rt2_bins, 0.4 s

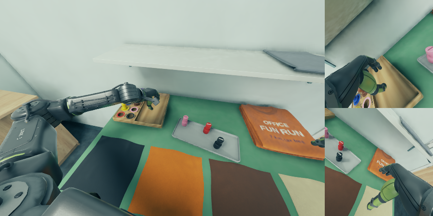R 342 -359 224, 0 0 -100, 100 0 0, 96, tips 15 -12 123, 21 106 124, 4 106 125, -13 107 122, -28 104 102. L 533 217 119, 27 -4 -96, -95 12 -27, 45, tips 15 -17 124, 24 -77 126, 6 -76 125, -10 -40 66, -22 -39 59. Base. Head 18 42. Camera 100 26 512, 71 23 -67, 31 -95 0

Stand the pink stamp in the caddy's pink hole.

0 128 128 128 128 128 128 0 128 128 128 128 128 128 128 128 128 128 128 128 128 128 128 128 65 129 130 130 105 136 128 128 128 128 128 128 128 128 128 128 128 128 128 128 128 128 128 128 128 128
